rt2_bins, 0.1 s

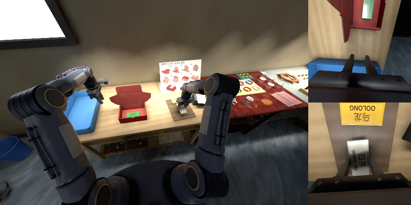R 547 -324 58, 0 0 -100, 10 -99 0, 52. L 594 282 204, 0 -5 -100, -100 -1 0, 30. Base. Head -9 49. Camera 51 -12 742, 65 -10 -75, -15 -99 0

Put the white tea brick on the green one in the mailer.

0 130 145 134 128 128 156 147 128 128 128 128 128 128 185 128 128 128 128 128
